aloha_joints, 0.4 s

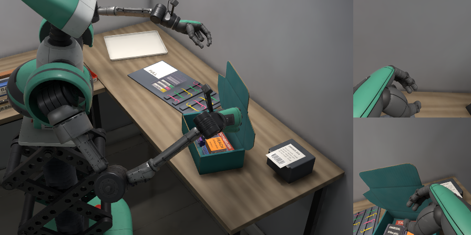R joints 35 32 0 102 75 -77 32, 560 -181 228, -6 82 -58, 100 7 -1, 24, tips 15 27 124, 24 66 125, 6 66 125, -10 41 66, -21 39 59. L joints 40 78 -28 117 59 -39 95, 579 261 252, 42 -71 -57, -85 -52 1, 23, tips 15 -28 124, 23 -66 126, 6 -67 125, -10 -40 66, -22 -39 60. Torso joints 223. Base. Camera 250 -1339 1120, 11 79 -61, 99 -13 0
[0.702, 1.362, -0.496, 2.050, 1.028, -0.675, 1.652, 0.24, 0.015, -0.028, 0.124, 0.023, -0.066, 0.126, 0.006, -0.067, 0.125, -0.010, -0.040, 0.066, -0.022, -0.039, 0.060, 0.619, 0.553, 0.005, 1.779, 1.310, -1.338, 0.566, 0.25, 0.015, 0.027, 0.124, 0.024, 0.066, 0.125, 0.006, 0.066, 0.125, -0.010, 0.041, 0.066, -0.021, 0.039, 0.059, 0.223, 0.000, 0.000, 0.000]

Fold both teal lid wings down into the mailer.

[0.702, 1.364, -0.495, 2.056, 1.025, -0.677, 1.657, 0.24, 0.015, -0.028, 0.124, 0.023, -0.066, 0.126, 0.006, -0.067, 0.125, -0.010, -0.041, 0.066, -0.021, -0.039, 0.060, 0.614, 0.555, 0.010, 1.783, 1.313, -1.338, 0.566, 0.25, 0.015, 0.027, 0.125, 0.024, 0.067, 0.126, 0.006, 0.066, 0.125, -0.010, 0.040, 0.066, -0.021, 0.039, 0.060, 0.223, -0.016, -0.016, -0.088]
